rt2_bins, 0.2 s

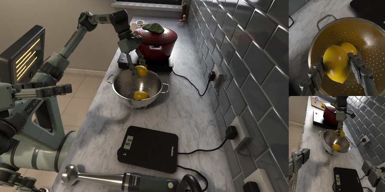R 373 -146 312, 44 80 -42, 89 -33 31, 116. L 567 172 163, 41 -24 -88, -51 -86 0, 53. Camera 636 -454 599, -5 73 -69, 99 10 3

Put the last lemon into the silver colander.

0 128 128 128 128 128 128 0 112 133 112 129 127 121 147
